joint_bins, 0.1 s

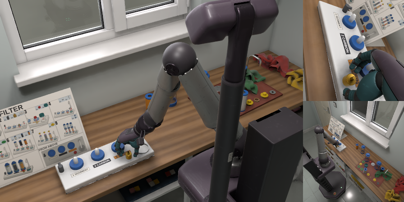R joints -49 32 -21 127 128 24 -137, 396 249 860, 0 0 -100, 68 74 0, 43, tips 15 18 124, 24 77 125, 6 76 126, -10 40 61, -22 39 55. Torso joints 672. Base. Camera -507 595 1868, 70 -36 -61, -49 -87 -4

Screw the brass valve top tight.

137 133 129 118 90 149 129 116 128 128 128 128 128 128 128 128 128 128 128 130 128 128 128 128 128 128 128
